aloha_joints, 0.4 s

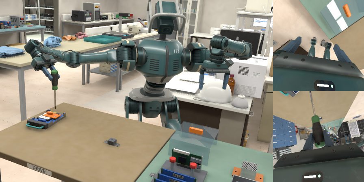R joints 116 116 -88 77 -54 99 -70, 259 -609 237, 60 54 -60, -67 74 0, 33. L joints 109 29 -89 85 -74 102 -122, 486 126 259, 0 0 -100, 0 -100 0, 110. Torso joints 333. Base. Camera 1694 -521 640, -93 21 -31, 20 98 6
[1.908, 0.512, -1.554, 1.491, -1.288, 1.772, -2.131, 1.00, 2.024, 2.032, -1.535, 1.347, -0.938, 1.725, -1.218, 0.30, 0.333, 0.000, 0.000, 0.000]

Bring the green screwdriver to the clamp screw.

[1.910, 0.512, -1.553, 1.489, -1.287, 1.774, -2.132, 1.00, 2.053, 2.050, -1.572, 1.338, -0.944, 1.707, -1.241, 0.00, 0.332, 0.000, 0.000, 0.000]
